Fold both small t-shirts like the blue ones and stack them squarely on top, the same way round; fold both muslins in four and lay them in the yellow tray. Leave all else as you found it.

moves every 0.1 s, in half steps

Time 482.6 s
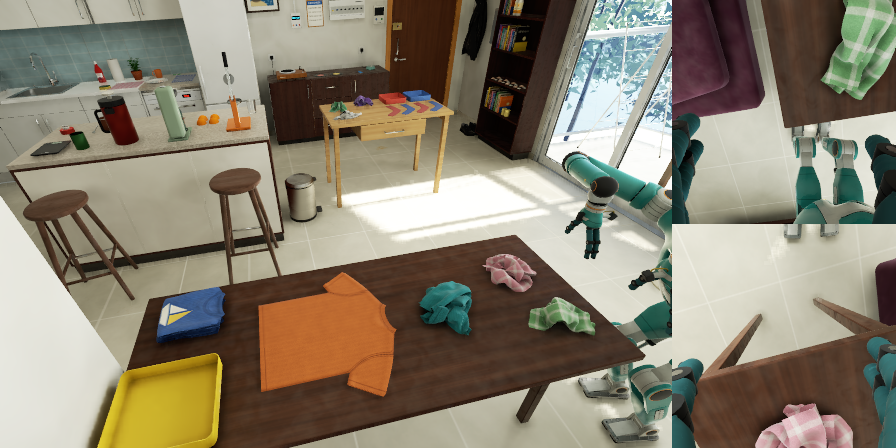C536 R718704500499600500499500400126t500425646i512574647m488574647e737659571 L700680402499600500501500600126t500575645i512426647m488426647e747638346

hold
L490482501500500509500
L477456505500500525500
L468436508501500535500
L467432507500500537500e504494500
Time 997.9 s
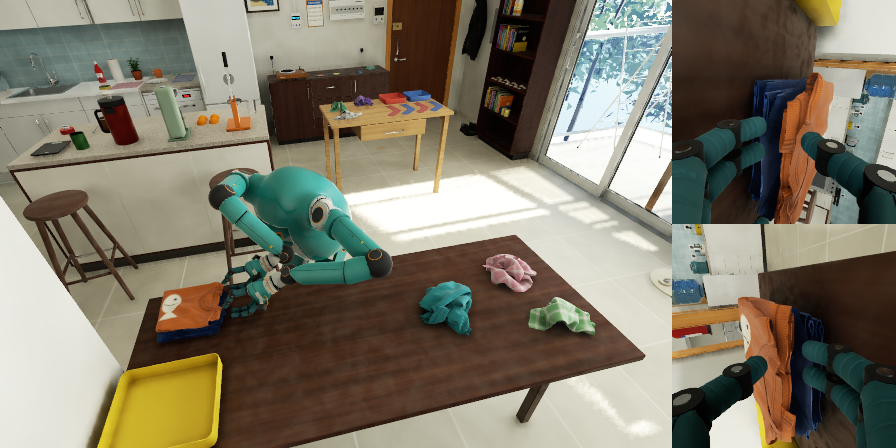C536 R393720475411541478539591510027t500478646i512522647m488522647e392649511 L400719446412541477460409490027t500522645i512478646m488478646e525680451

L502500501
hold
hold
hold
R499482502505500491500t500497500i500502500m500502500 L499482497505500491500t500503500i500497500m500497500
R496464503511500481500t500489500i500511500m500511500 L498466495511500481500t500511500i500489500m500489500
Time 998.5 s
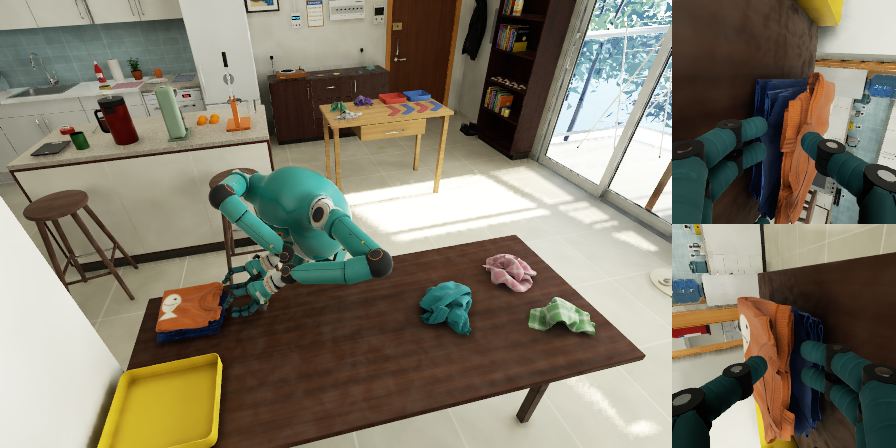C536 R394718475412543478541590511027t500478646i512521647m488521647e391647512 L401718446412543478458410489027t500523645i512479646m488478647e525678451

R494456503511500476500t500483500i500517500m500517500 L498456495513500477500t500517500i500483500m500484500
R495460504513500477500 L498458495513500477500t500514500i500486500m500486500
R495460504513500477500 L498460495513500477500t500508500
R492458502513498477500 L496458495514498475500
R483450502513496473500 L488450493514496474500
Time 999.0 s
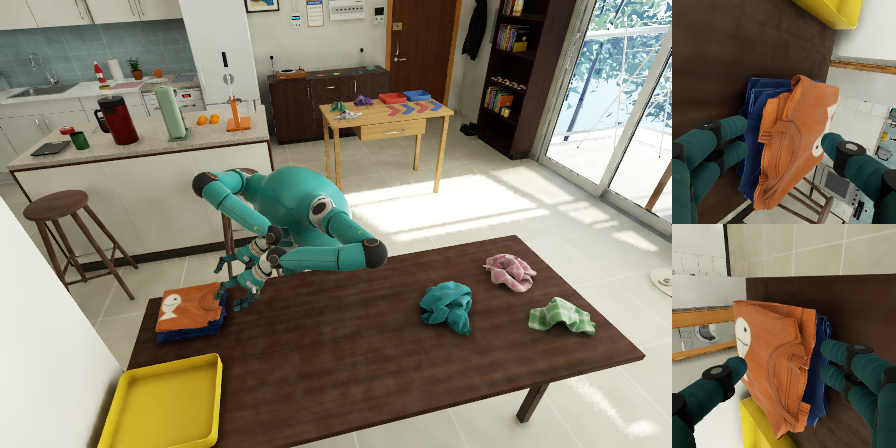C536 R392707476424563483559578521059t500461646i512537647m488538647e377638517 L400707445424563483441422479059t500539646i512463646m488463647e519667449

R473444503515494469500 L480444491515492469500e437476474
R467440502514492467500 L476440489514490467500
R465442501514490467500e422474546 L475440488514490467500
R465442501513490468500 L475440488514490467500
R467440502513492468500 L476440489514490467500
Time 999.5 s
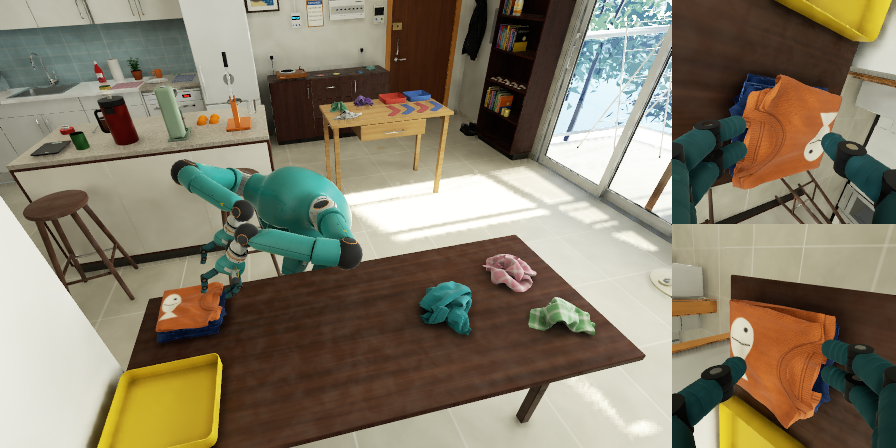C536 R385692477447584487577553535060t500461646i512538647m488538647e356630528 L395692442447584488423447464060t500539646i512462646m488462647e498661443

R467442502514492467500 L476440489513490468500
R467446502515492469500 L477446487512492470500
R478468502508494482500 L486466492507494479500
R493490501 L496488498502498492500
hold
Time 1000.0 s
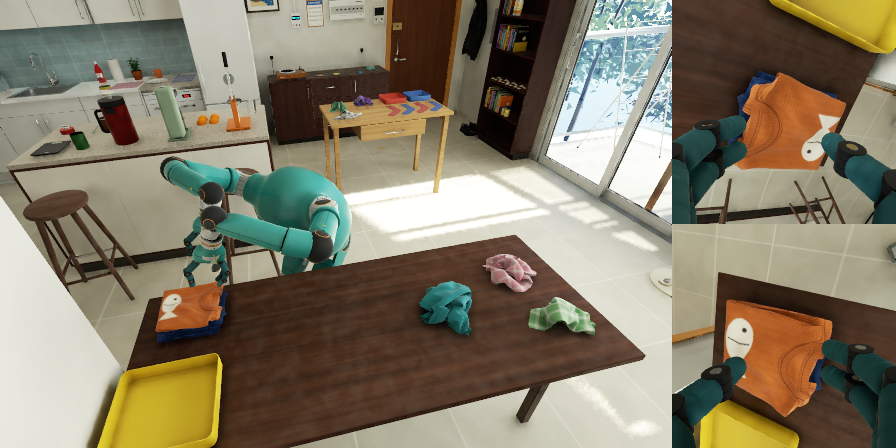C536 R379681477467594493584533544060t500461646i512538647m488538647e346630534 L391681440467594493416467456060t500539646i512462646m488462647e480654443

hold
L498502499
B500502503
B498505507
B496509513
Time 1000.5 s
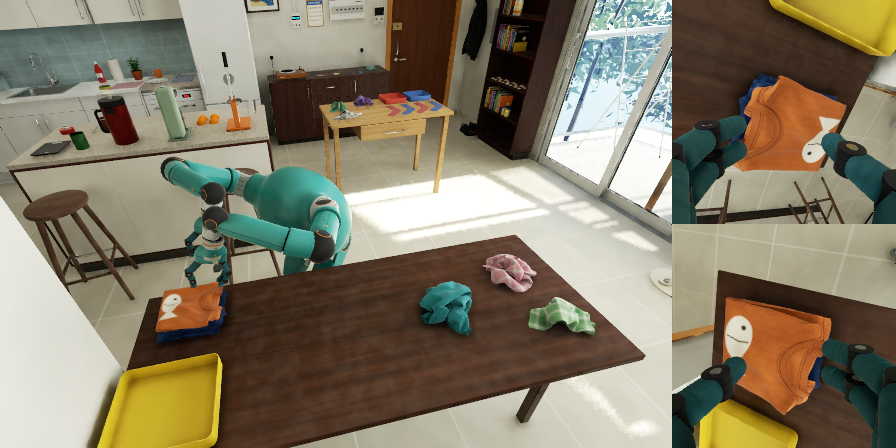C536 R380681476467594492583533545060t500461646i512538647m488538647e347630533 L392681439467594493417467455060t500539646i512462646m488462647e482654443

B495513518
B493517523
B492520528
B491523532
B489526536
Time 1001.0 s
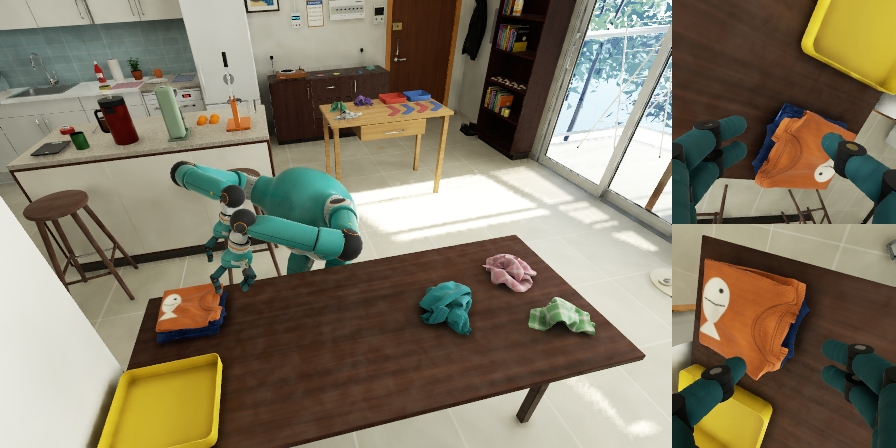C536 R400681468467594489579533552060t500461646i512538647m488538647e362630522 L415681433467594490421467448060t500539646i512462646m488462647e504654445

B488529540
B487531544
B486533547
B485535549
B484537550
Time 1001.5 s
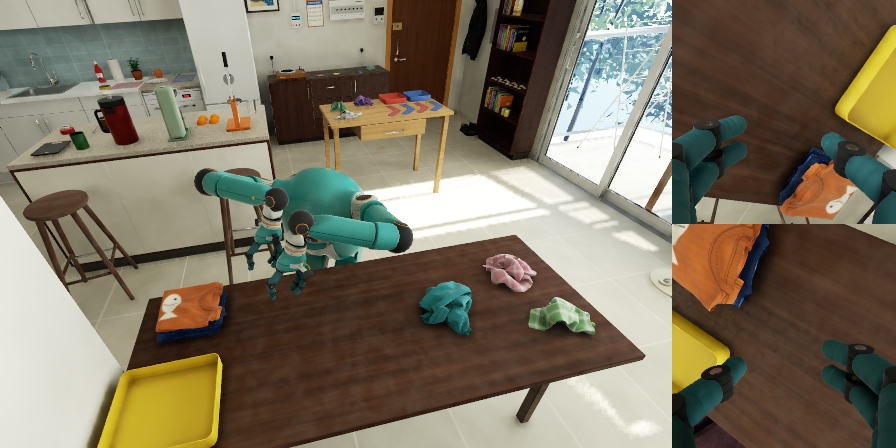C536 R437681459470594484569533564060t500461646i512538647m488538647e390630505 L458681426470594484431467436060t500539646i512462646m488462647e543654453

B484537552
B483538553
B483538554
B483538553
B484537553
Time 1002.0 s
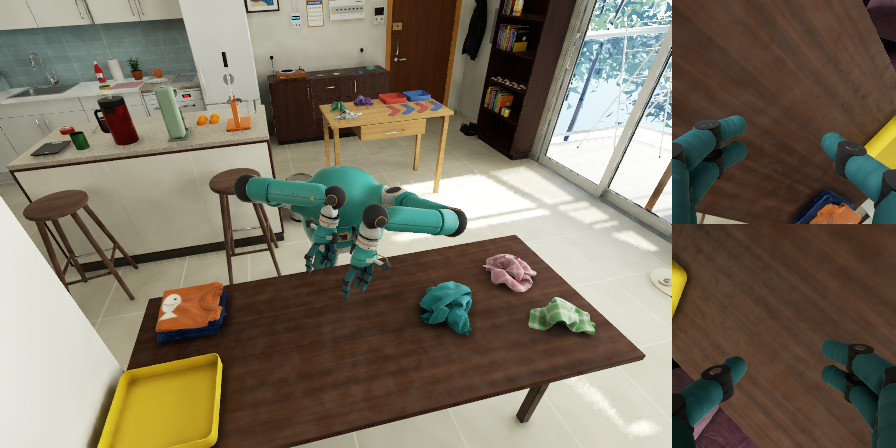C536 R482681456473594478555533577060t500461646i512538647m488538647e427630492 L509681428473594479445467423060t500539646i512462646m488462647e588654471

B484537552
B485536550
B486534547
B487532544
B487529542
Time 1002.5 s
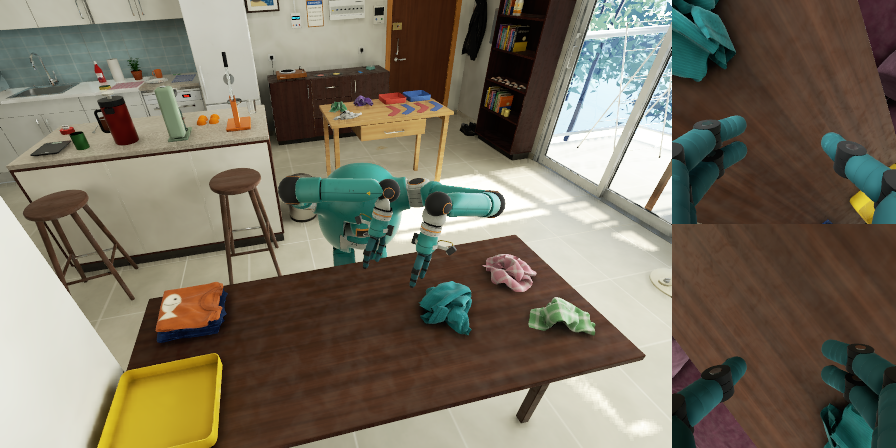C536 R523681461477594474540533585060t500461646i512538647m488538647e463630486 L555681438477594474460467415060t500539646i512462646m488462647e625654495

B488527538
B490524534
B492521529
B493518525
B494515520
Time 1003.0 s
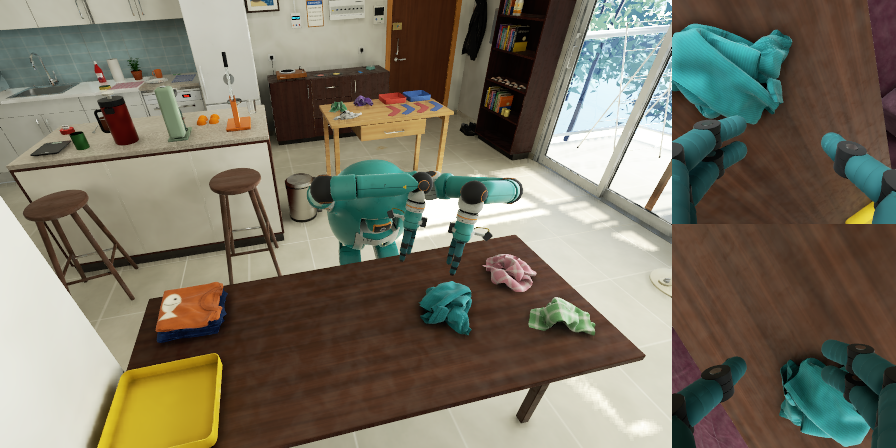C536 R550681468481594471529533590060t500461646i512538647m488538647e487630486 L584681450481594472471467410060t500539646i512462646m488462647e646654515

B496511515
B497507510
hold
hold
hold
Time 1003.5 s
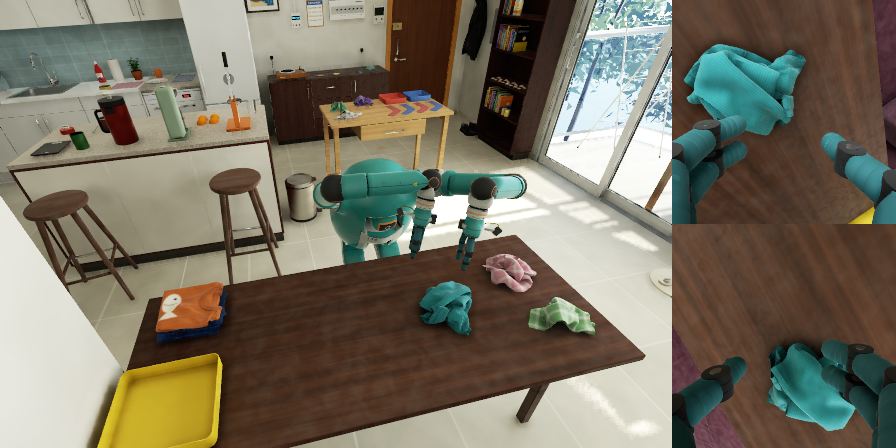C536 R557681471482594470526534590060t500461646i512538647m488538647e493630486 L592681453482594471474467409060t500539646i512462646m488462647e652654520

R500500500
hold
hold
hold
R491510479505490491500t500498500i500503500m500502500 L520510504505492503500t500502500i500497500m500498500
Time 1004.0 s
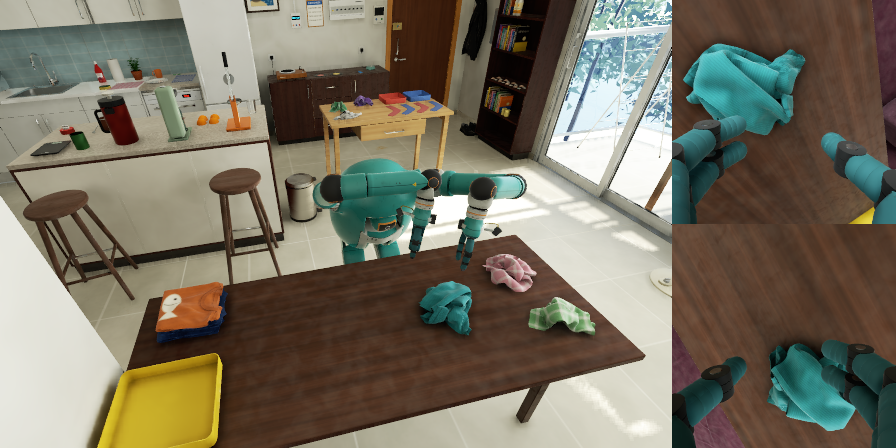C536 R557681471482594471526533591060t500461646i512538647m488538647e493630486 L592681453482594471474467409060t500539646i512462646m488462647e651654520

R484520459511480483500t500489500i500511500m500511500 L543520510510484503500t500511500i500489500m500489500
R478524449513474480500t500483500i500517500m500517500 L553524511511480504500t500517500i500483500m500483500
R479524452513474480500 L552524513511480504500t500515500m500485500
R479524452512474479500 L552522513511480504500i500491500
R480524450514476478500 L552522513511480504500
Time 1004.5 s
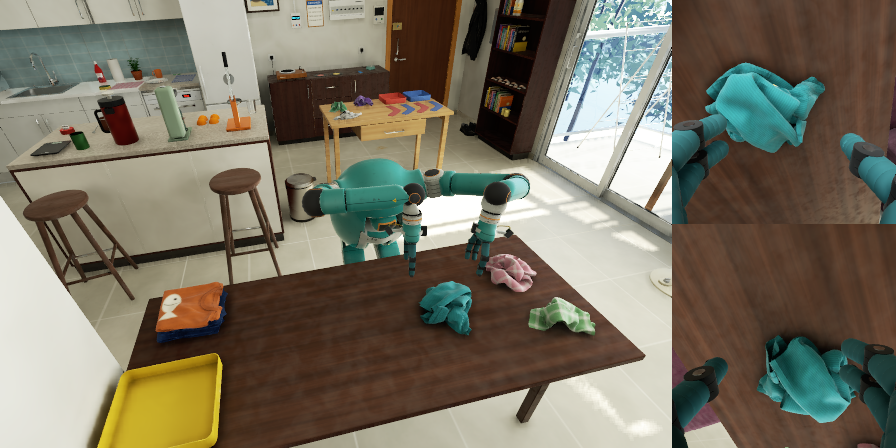C536 R552687459504598480510520598092t500445646i512554647m488554647e477640480 L605687456483596477491475404092t500555646i512446647m488446647e658657526

R480524450514476478500 L552524510511482504500
R481528451513474480500i500501500e456542489 L551526512513482505500
R488548448508474482500e467544489 L541540509512480511500
R495570443504476484500e478554486 L531556506510480519500
R497584439503476486500e486564483 L525564505508480523500
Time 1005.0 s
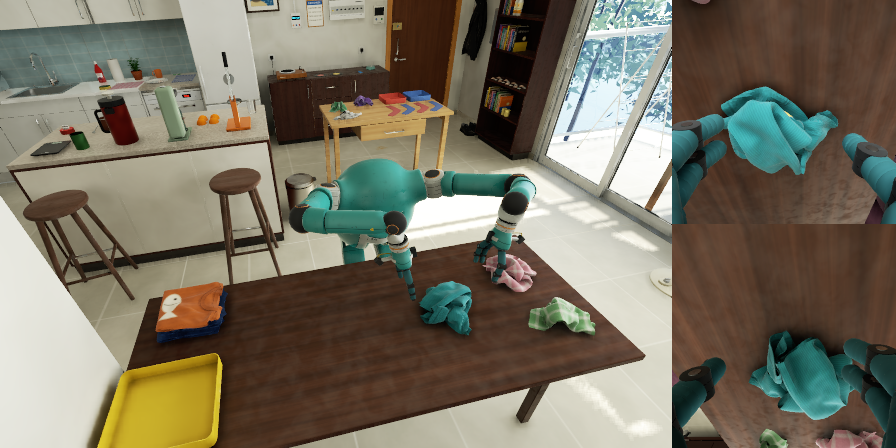C536 R549698445525597493490510599094t500444646i512555647m488555647e466653476 L616697459477596484510486401094t500556646i512445647m488445647e664662532

R497578443503476486500e492558486 L523558504508480523500
R498548467503486490500 L514536503504488514500
R499516490
R500500500 L499500502500500500500
hold
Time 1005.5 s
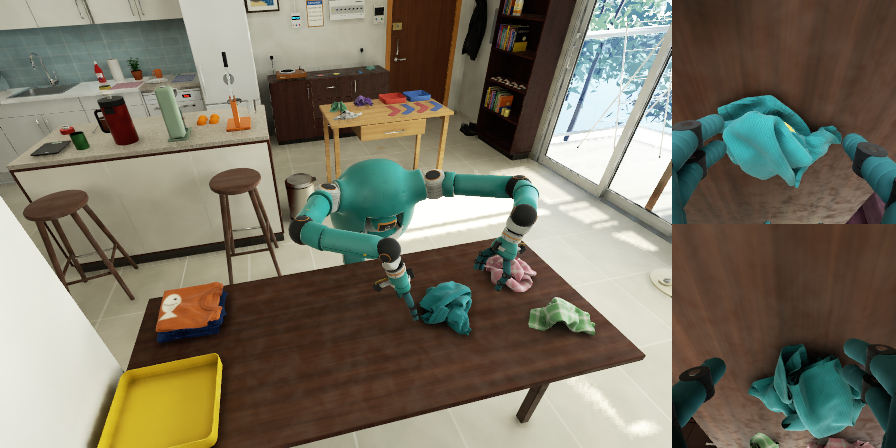C536 R549709437532595498480509598094t500444646i512555647m488555647e466661474 L619705460468594485520491403094t500556646i512445647m488445647e667665536

hold
hold
R506490494498494508500t500509500i500492500m500492500 L490482518492506498500t500489500i500508500m500508500
R512482486496488516500t500512500i500488500m500488500 L480464537484512496500t500485500i500512500m500511500
R516478484496486520500t500511500i500488500m500488500 L476456544481514494500t500487500i500512500m500511500
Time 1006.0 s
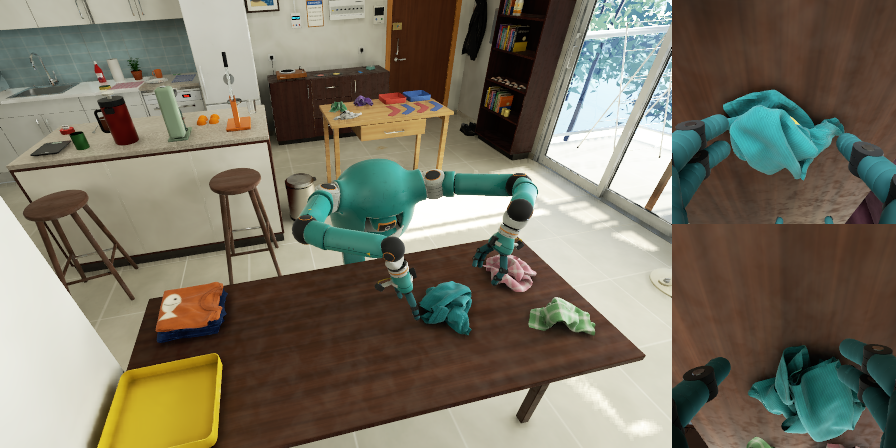C536 R550707436527596498475509596082t500450646i512549647m488549647e470660474 L617701463469593481516485402081t500548646i512451647m488451647e668664540

R513480484496486520500t500507500i500488500m500488500 L476458544481514494500t500494500i500511500m500511500
R514478483496486520500i500488500m500488500 L474460543481514494500i500505500m500505500
R513480484497488519500t500504500i500488500m500488500 L477462542482514492500t500498500i500505500m500505500
R509488491498492512500t500505500i500488500m500488500 L486476526489510496500t500506500i500501500m500501500
Rt500511500i500490500m500490500 Lt500498499i500507499m500507499
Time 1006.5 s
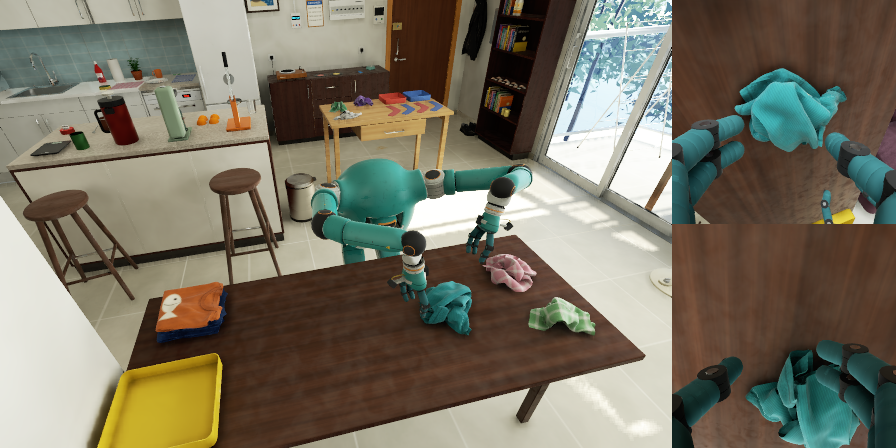C536 R553702432511599497463507593056t500459646i512532647m488532647e485656474 L611691474472591469503468405065t500543646i512461647m488460647e671659549

Rt500512500i500495500m500495500 L498500499t500498500i500501500m500501500
Rt500512500i500496500m500496500 Lt500491499i500504499m500504499
Rt500502499i500496499m500496499 Lt500497500i500498500m500499500
Rt500502500i500498500m500498500
Rt500504499i500498499m500498499 B501503500
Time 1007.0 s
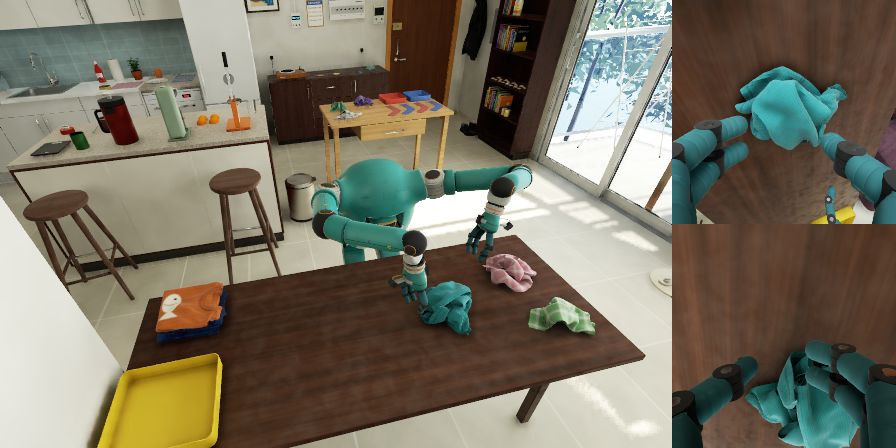C536 R553703432511599497463507593038t500470645i512525646m488524646e485656474 L611691474471591469503469405059t500539645i512463646m488463646e671659549

Rt500509498i500495499m500495499 B503509501
Rt500501500i500500501m500501500 B505516501
R504500500500500500500t500500501i500501501 B507523502
Rm500503501 B508529502
B509532502
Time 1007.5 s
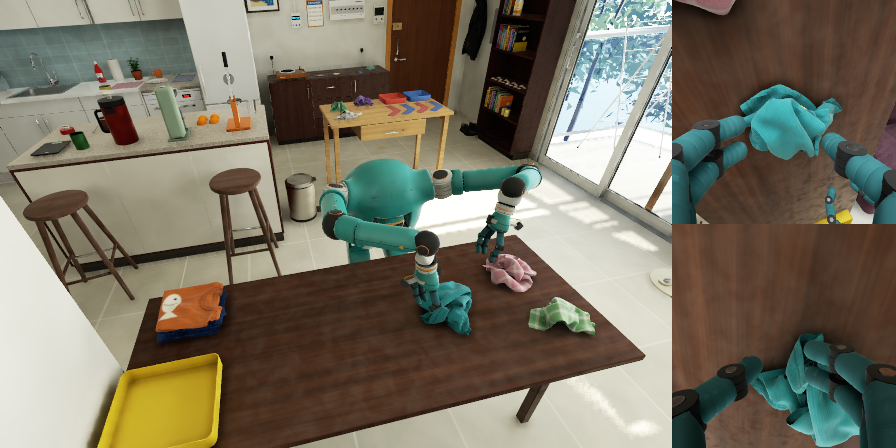C536 R564702431511599497462507592033t500474646i512524647m488525646e495656473 L621691473472591469504469405060t500539645i512462646m488463646e681659549

Ri500501500 B509533502
B509532503
B508530503
B507525502
B506519501
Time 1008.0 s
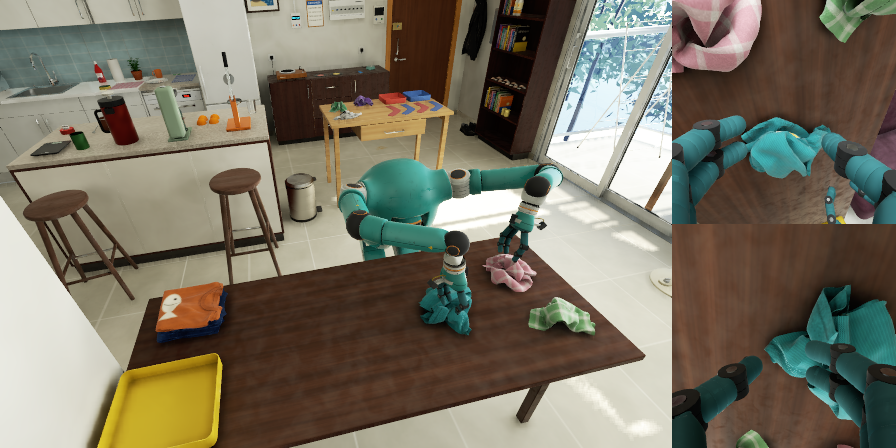C536 R583702430511599497462507592034t500474646i512525647m488525647e514656471 L640692473472591469505469405060t500539645i512462646m488463646e699659549

B504512501
hold
hold
hold
L500500500
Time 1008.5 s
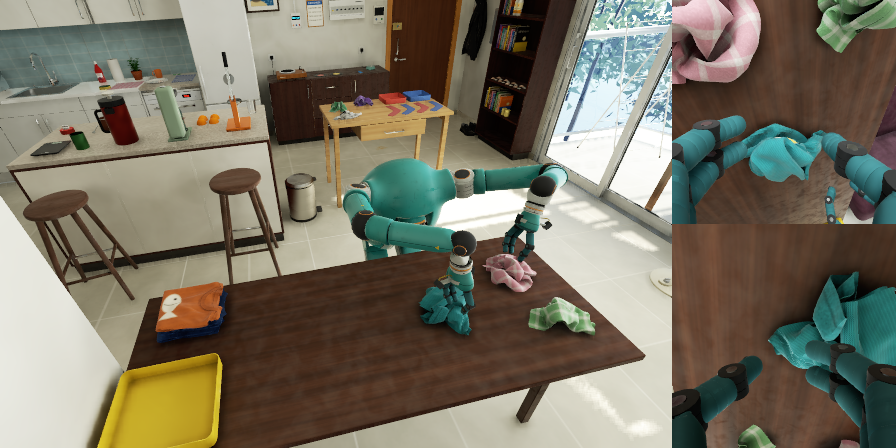C536 R585702430511599497462507592034t500474646i512525647m488525647e517656471 L643691472472591469505469405060t500539645i512462646m488463646e702659549

hold
hold
hold
hold
R515532501505494507500
R529562505509486516500
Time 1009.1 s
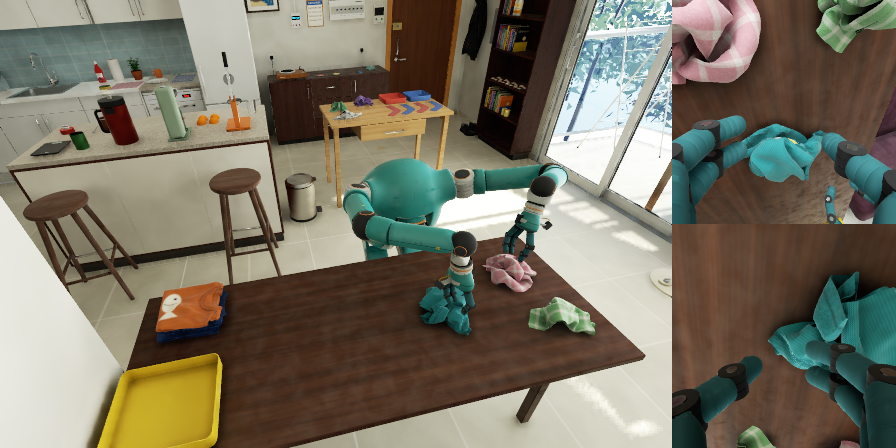C536 R587705430509600499460505592034t500474646i512525647m488525647e519657471 L643691472472591469505469405060t500539645i512462646m488463646e702659549

R537578507512482520500
R536568506510484519500
R520544504
hold
R498500499500500500500
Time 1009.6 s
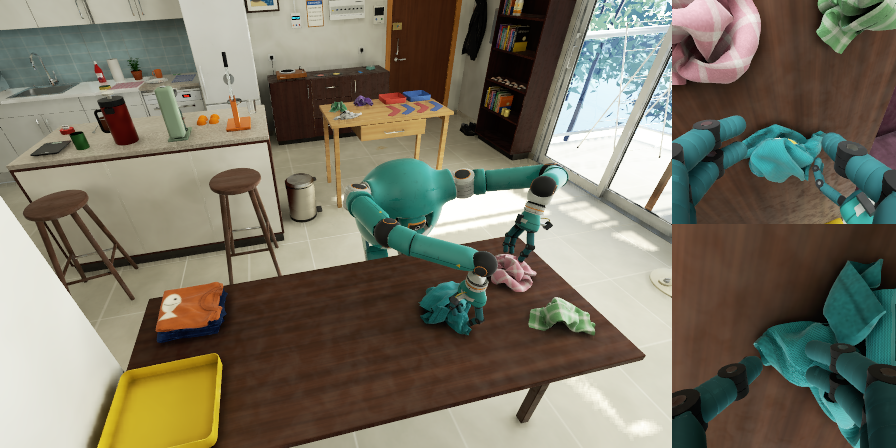C536 R593719431497600506451493587034t500474646i512525647m488525647e535665472 L643691472472591469505469405060t500539645i512462646m488463646e702659549

R500500500
hold
R500502500
R502516496500498500500
R505534496
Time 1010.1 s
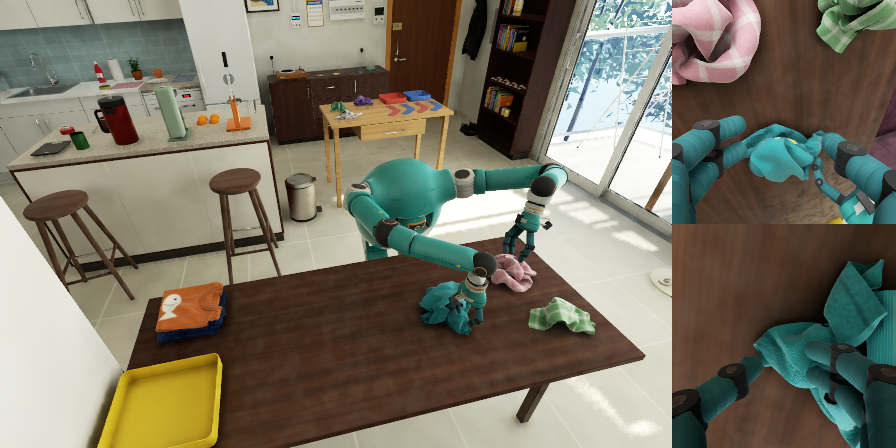C536 R593720431497600506450493586034t500474646i512525647m488525647e536666472 L643691472472591469505469405060t500539645i512462646m488463646e702659549

R506542494500496500500
R506542494
R505542496500496500500e508516502
R505538496
R504524497
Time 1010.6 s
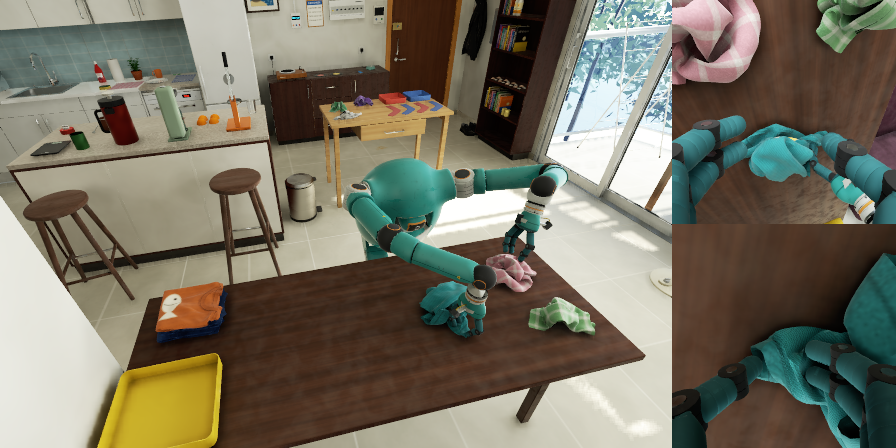C536 R595731430496600507448493585034t500474646i512525647m488525647e538671472 L643691472472591469505469405060t500539645i512462646m488463646e702659549

hold
hold
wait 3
R500508500t500503500i500497500m500498501
R499508502t500506500i500495500m500495501
hold
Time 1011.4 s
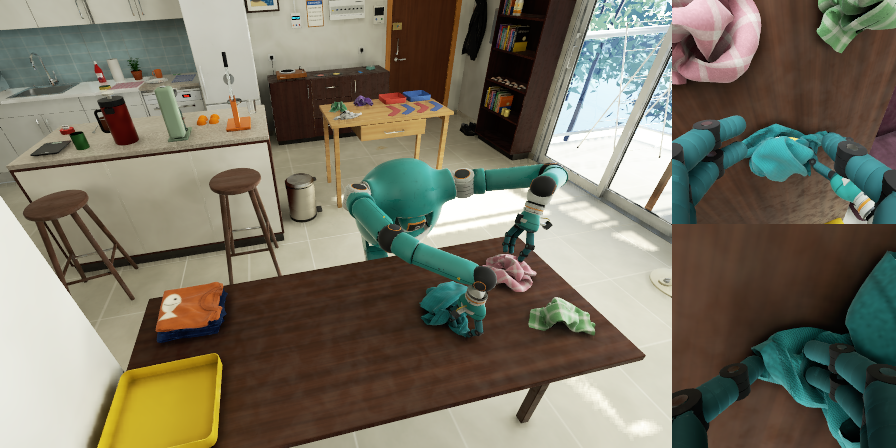C536 R595731430496600507448492585030t500476646i512523647m488524646e538671472 L643691472472591469505469405060t500539645i512462646m488463646e702659549

R499508502t500506500i500495500m500495500
R499510502t500506500i500495500m500495500
R499510502t500506500i500495500m500495500
Rt500506500i500495500m500500501
R499510502t500506500i500495500m500501500
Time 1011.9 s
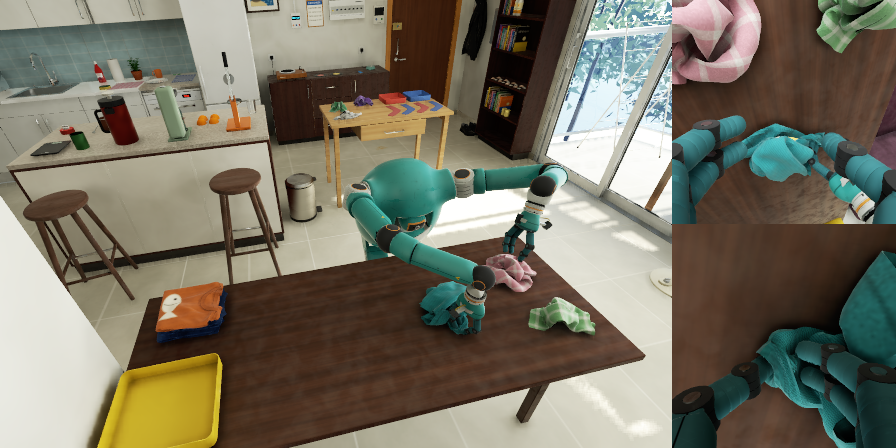C536 R594731431496600507447492585017t500485646i512517647m488521646e537671472 L643691473472591469505469405060t500539645i512462646m488463646e702659549

Rt500506500i500494500
R499510502t500506500i500494500
R499508502t500506500i500494500
R497508501t500507499i500493499m500502501
Rt500507499i500498499
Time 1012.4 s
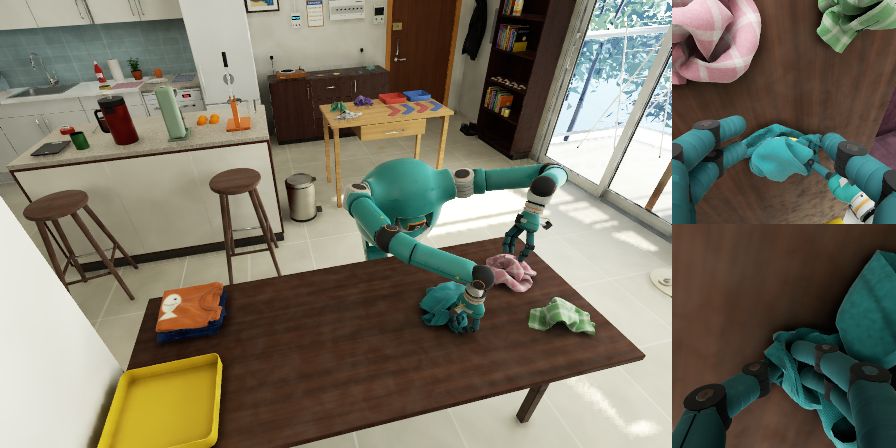C536 R594731431496600507448492585008t500492646i512513648m488520645e536671471 L643691472472591469505469405060t500539645i512462646m488463646e702659549

R499510502t500505499i500497499
Rt500505497i500494498m500499500
Rt500508495i500490497m500495499
Rt500510494i500488496m500493499
Rm500494499
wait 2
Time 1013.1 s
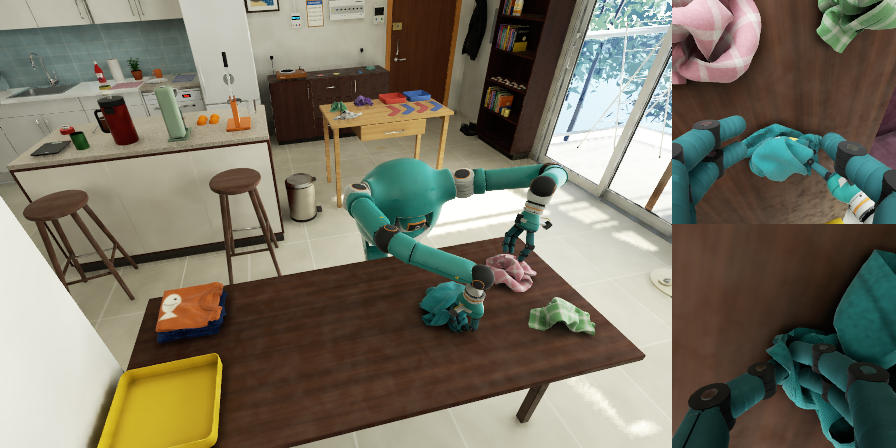C536 R594731431496600507448493585001t500497644i512511647m488518645e536671471 L643691472472591469505469405060t500539645i512462646m488463646e702659549

R496474507494502499500 L496498503503498506500t500508500i500492500m500491500
R494442515489506496500 L490496506507498513500t500517500i500483500m500483500
R494420519485508494500 L486496508507498516500t500519500i500481500m500481500
R494418519487508495500e457446504 L488496509507496516500
R494418519487508495500e465444506 L489496508507496516500
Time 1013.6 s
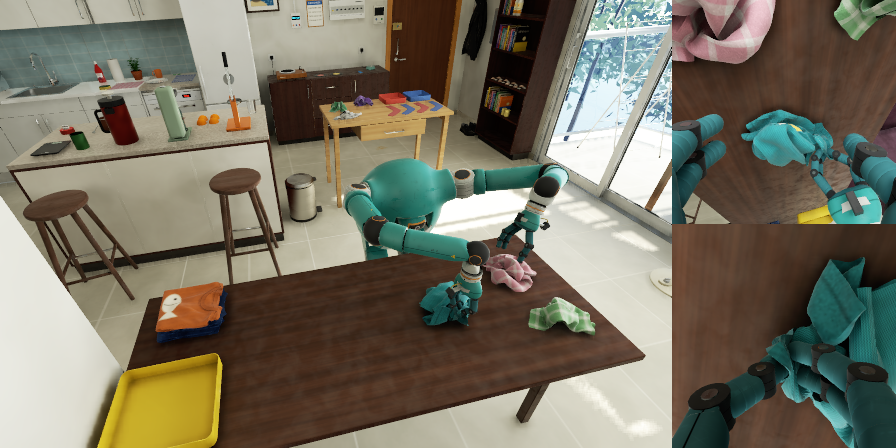C536 R592715435500600496453504588000t500497644i512511647m488517645e526661470 L640691474462589473511475404098t500558646i512443647m488444647e702660550

R493418521487508495500e466448508 L489496508507498516500
R486412525483508493500e457444511 L488494505508498518500
R479412530479508493500e448442515 L489496503509496521500
R475406532476506494500 L490494501508496523500
R473408533476506494500 L490494501506496522500
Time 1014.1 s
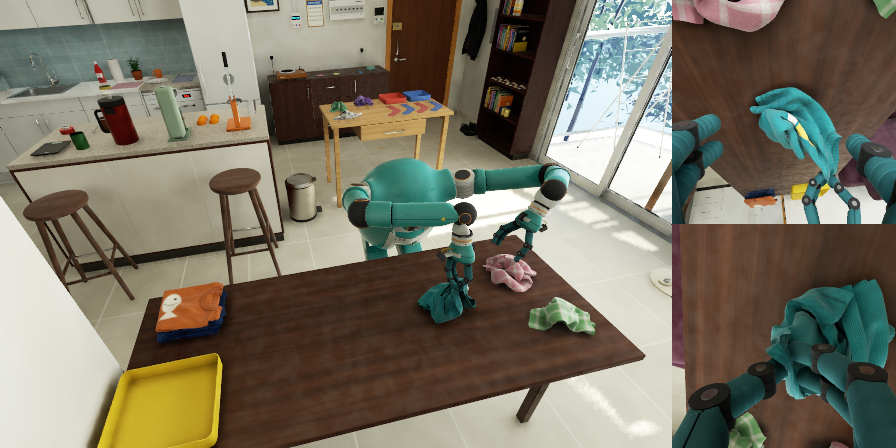C536 R587691443505597476459524588000t500497644i512511647m488517645e514646474 L637689476447582478517485403100t500559646i512442646m488443647e703661551

R474406531476508494500 L491494500507496520500
R474408531476508494500 L491494500507496520500
R477410526474506493500e463452530 L491494500506498519500
R477412521473506492500e462454532 L494494499505500516500
R476414519471506491500i500491497e466462529 L496496500503500515500
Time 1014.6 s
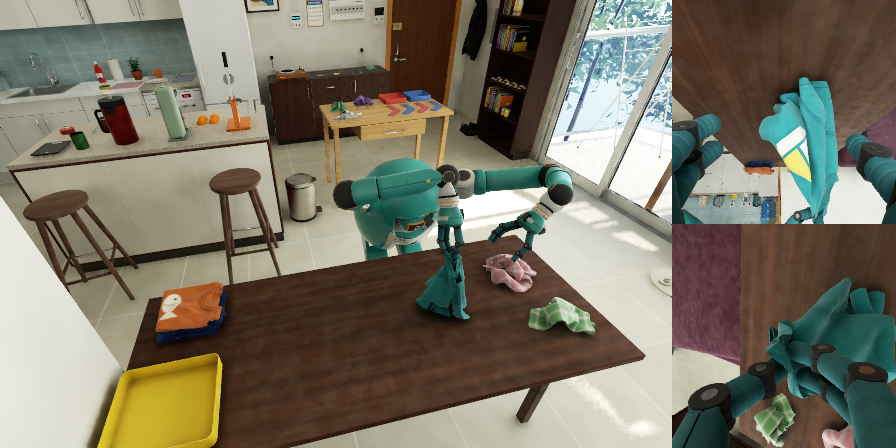C536 R580666449510587452468548581000t500497644i512511647m488517645e503634481 L634687475434573481521494402100t500559646i512442646m488443647e704662552

R476416519471504491500e468466528 L496496500503500515500
R477416517473504492500e470468529 L496496498503500515500
R477414517473504492500e472468530 L496496498503502515500
R476414519473506492500e477480521 L496496498503502515500
R477416517473506492500e483490514 L494494499501500514500
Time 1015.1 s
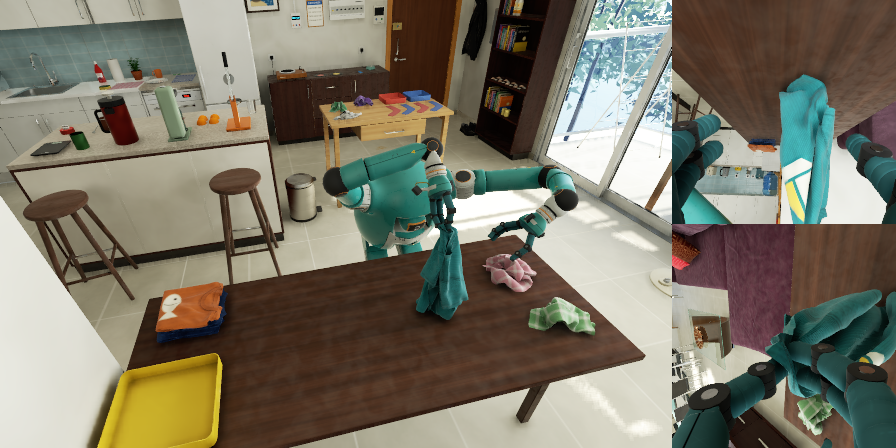C536 R574643454515571431476570567000t500497644i512511647m488517645e495626488 L633686475424563484520499402100t500559646i512442646m488443647e704664553

R477416513474504490500 L496496500500500512500
R477414508475504491500 L498498499500500509500
R478414506478504490500 L498498499499500506500
R478416506480504491500 L498498499499500506500
R478416506480502491500e493492508 L498498499499500506500
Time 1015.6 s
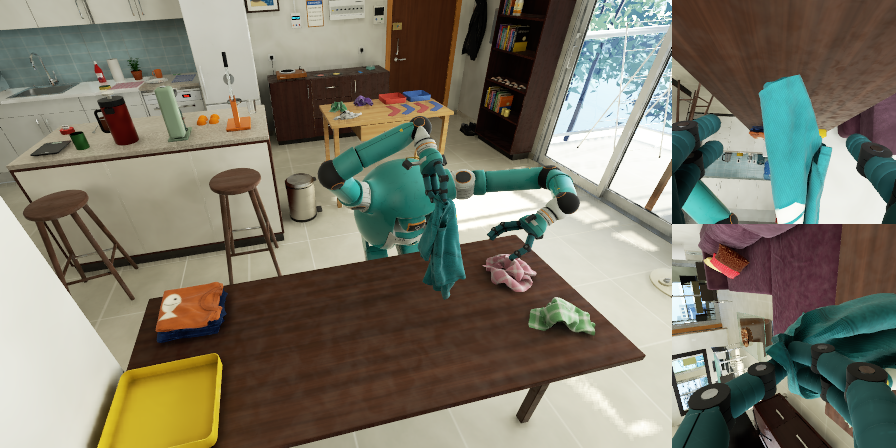C536 R568619455518553417485585551000t500497644i512510647m488517645e492622493 L632685475420557483521500402100t500559646i512442646m488443647e704665554

R479416505478502490500 L498498499499500506500
R477418504477504492500 L496498500499500506500
R479420505477504492500 L497498501499500506500
R488450505e500496504
L500500500499500502500
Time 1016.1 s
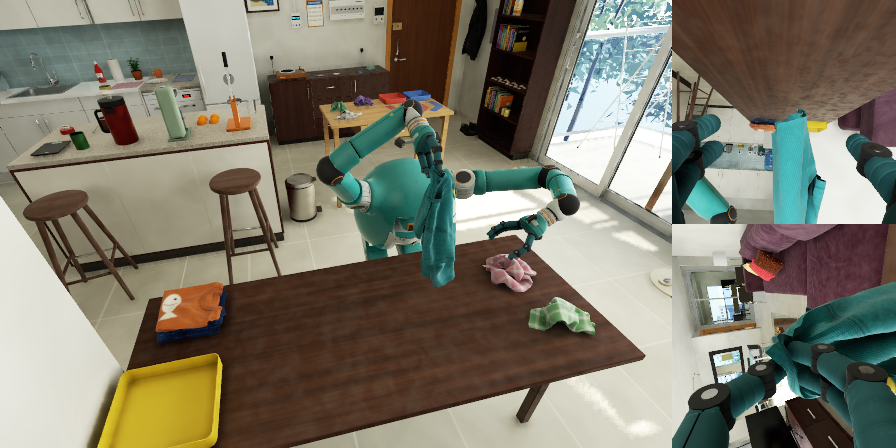C536 R563601456519538410492592537000t500497644i512510647m488517645e491619496 L632684475417553483521500402100t500559646i512442646m488443647e705665555

R501500498498500499500
hold
hold
hold
hold
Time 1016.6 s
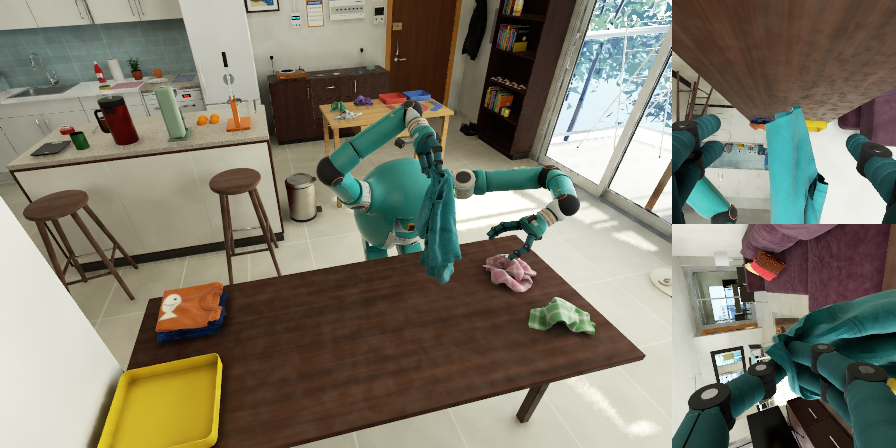C536 R563601456519537409492593536000t500497644i512510647m488517645e491619495 L632684475417553483521500402100t500559646i512442646m488443647e705665555

hold
L497500501
hold
hold
hold
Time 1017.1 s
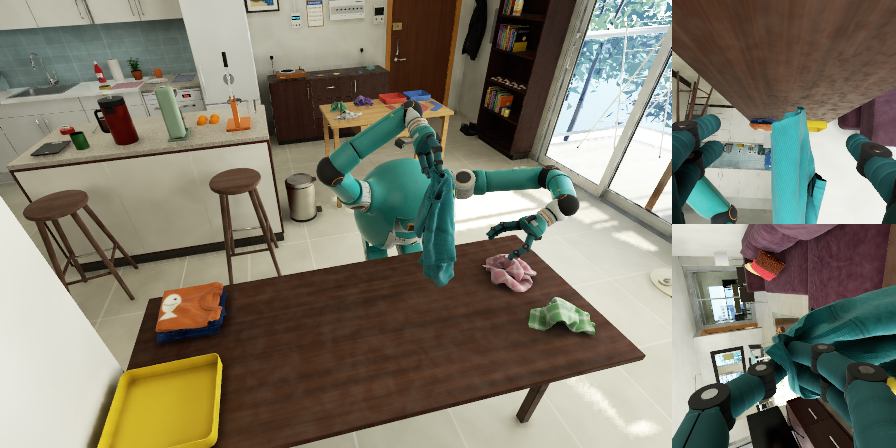C536 R563602456519537409492593536000t500497644i512510647m488517645e491619495 L631684475417553483521500402100t500559646i512442646m488443647e705665555

hold
hold
hold
hold
hold
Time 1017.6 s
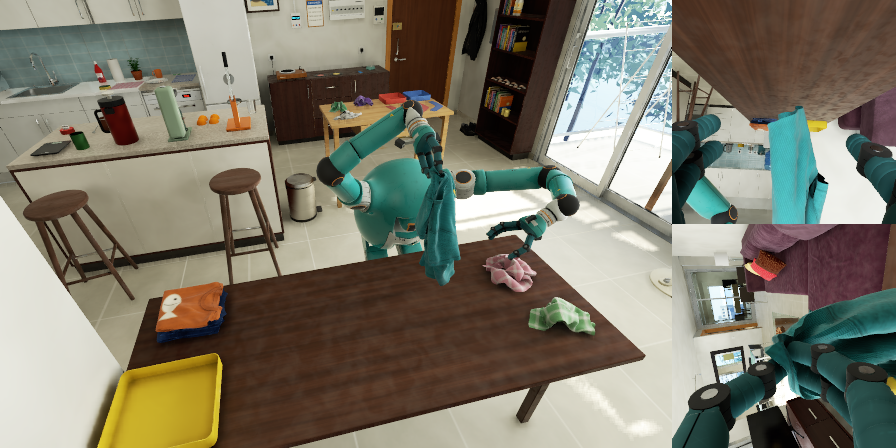C536 R563602456519537409492593536000t500497644i512510647m488517645e491619495 L631684475417553483520500402100t500559646i512442646m488443647e705665555

hold
hold
hold
hold
hold
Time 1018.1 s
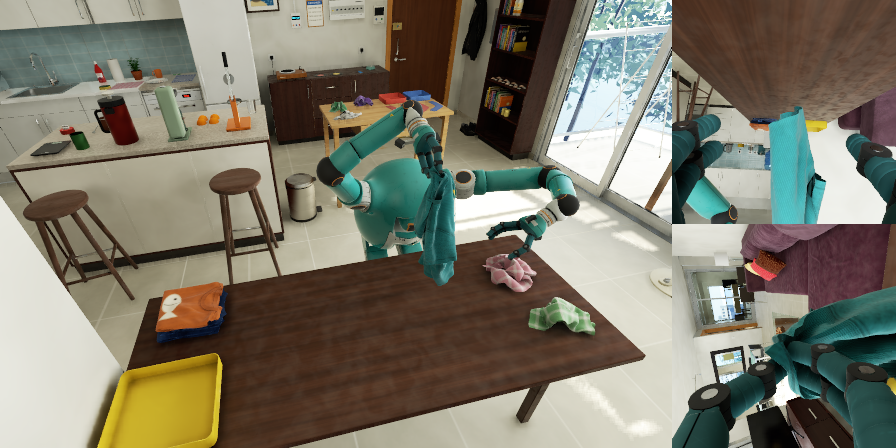C536 R563601456519537409492593536000t500497644i512510647m488517645e491619495 L631684475417553483520500402100t500559646i512442646m488443647e705665555

hold
hold
hold
hold
hold
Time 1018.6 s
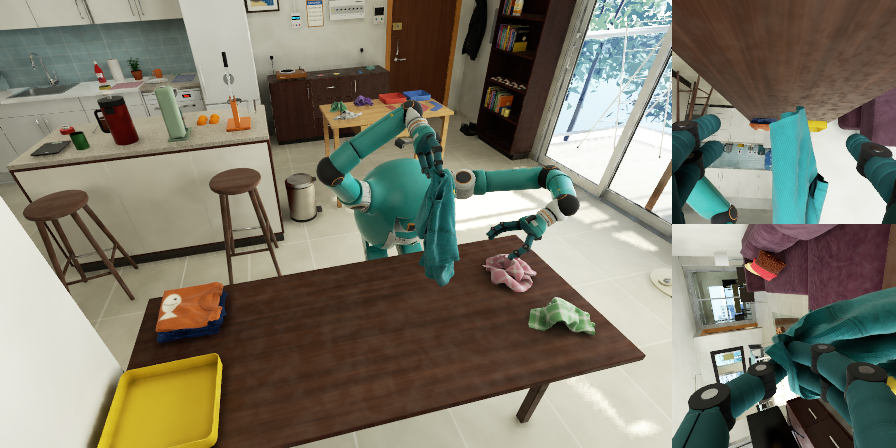C536 R563602456519537409492593536000t500497644i512510647m488517645e491619495 L631684475417553483520500402100t500559646i512442646m488443647e705665555

hold
hold
hold
hold
hold
hold
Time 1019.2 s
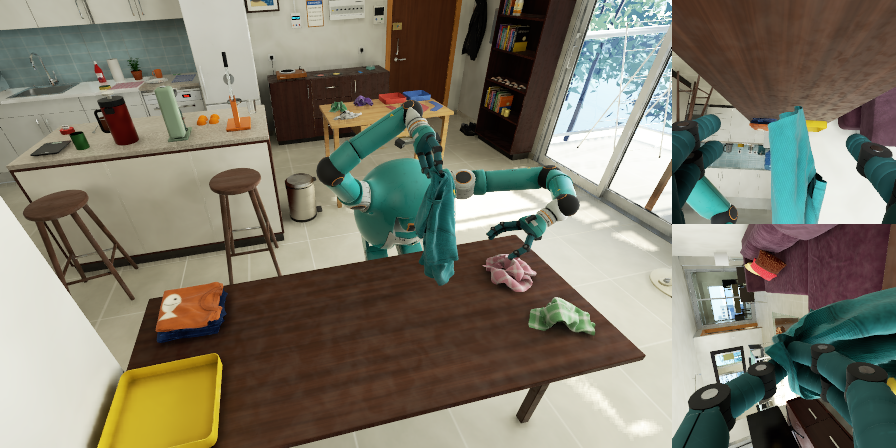C536 R563602456519537409492593536000t500497644i512510647m488517645e491619495 L631684475417553483520500402100t500559646i512442646m488443647e705665555

hold
hold
hold
R498502495500502500500 L494496499489508496500t500491500i500507500m500507500
R497506489 L487492499476514489500t500486500i500513500m500512500
R495508488500504500500 L482492499473518487500i500513500m500512500
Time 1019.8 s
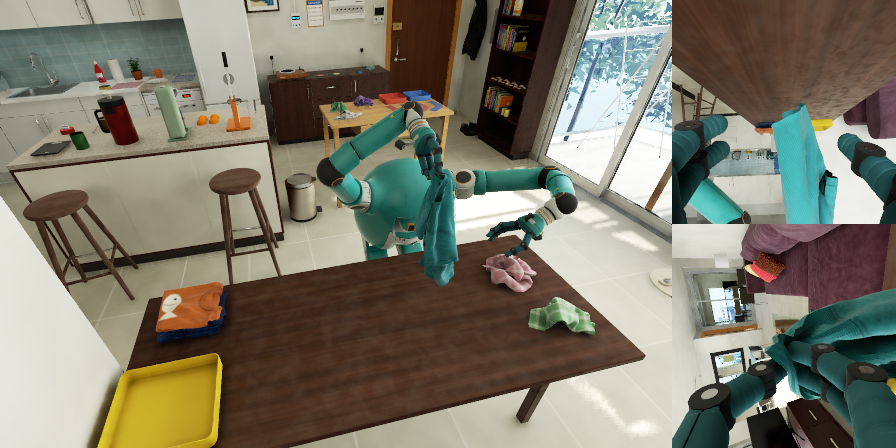C536 R563602455518537409493593537000t500497644i512510647m488517645e491620495 L629683475419555482514488402082t500550646i512450646m488450647e705665554

R493506487 L483492498473518487500i500513500m500512500
R495506488500504500500 L483492498472518489500t500497500i500505500m500505500
R495506488 L483492498472518489500t500497500i500505500m500505500
R497506489500502500500 L482492499473518487500t500495500i500504500m500505500
R495506488500504500500 L482492499473518487500t500503500i500502500m500502500
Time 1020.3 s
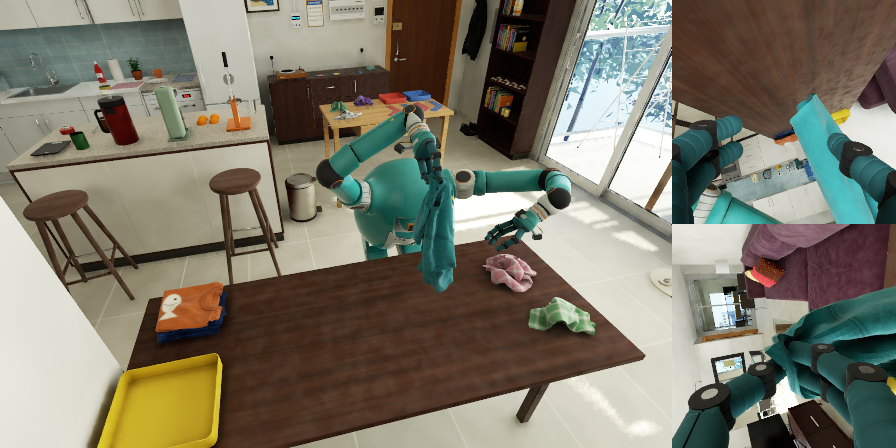C536 R562604452515537409494593537000t500497644i512510647m488517645e490621494 L625681474422560481494463407066t500543646i512460646m488460647e704666551

R495506488 L483492498470518488500t500497500i500507500m500507500
R495506488500502500500 L483492498472516489500t500499500i500501500m500501500
R495506488500504500500 L482492499473516487500t500493500i500503500m500503500
R495506488 L482492499473518487500t500497500i500499500m500499500
R497506489500502500500 L482492499472518489500t500498500i500501500m500502500
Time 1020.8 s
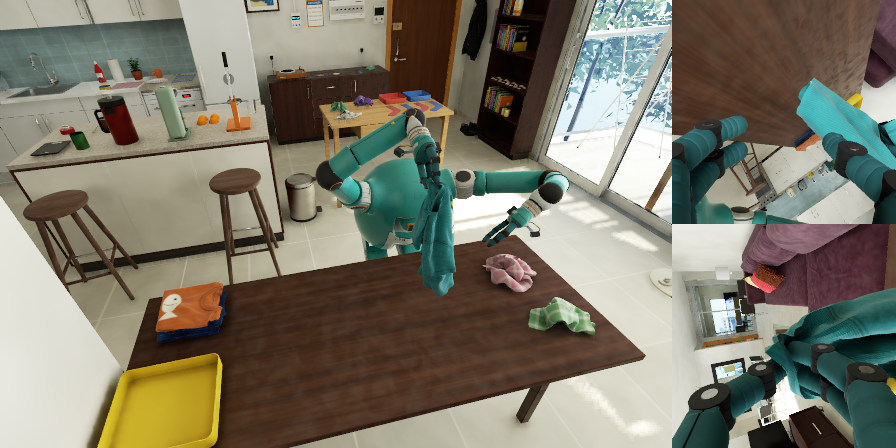C536 R560606448513538408495593537000t500497644i512510647m488517645e490622493 L620679474426563477474442423060t500540646i512463646m488463647e703666547

R495506488500504500500 L483492498472518489500t500499500i500499500m500499500e497494494
R495506488 L483492498473518487500
R497506489500502500500 L482492499473518487500
R495506488500504500500 L482492499472518489500
R495506488 L485492499472518489500
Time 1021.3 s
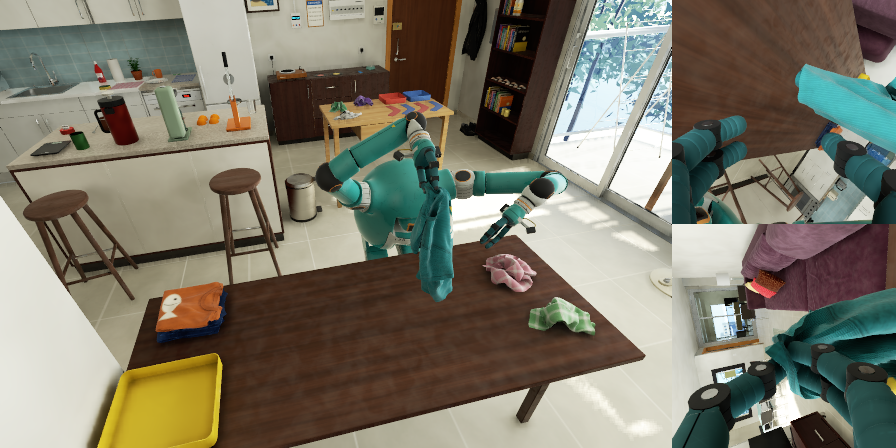C536 R559607445510538408496593537000t500497644i512510647m488517645e490623492 L615677473429564473456428446060t500539646i512462646m488462647e701665545

R497506489500502500500 L485492499473518487500
R495506488498504499500 L482492499473518487500
R495506488 L482494499472518489500
R497506489500502500500 L483494498472516489500
R497506489500502500500 L485492499473516487500
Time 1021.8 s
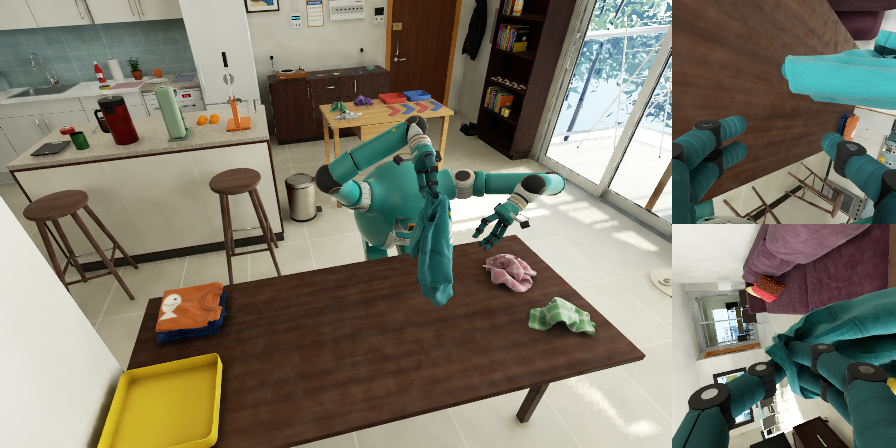C536 R558609442507537407497593537000t500497644i512510647m488517645e489624492 L611675473431565467441424474060t500539646i512462646m488462647e700665542

R495506488500504500500 L482492499473518487500
R495506488500504500500 L482494499472518489500
R496506486500504500500 L482494499472518489500
R498506487 L485492499473518487500
R497506489500502500500 L483492498473518487500
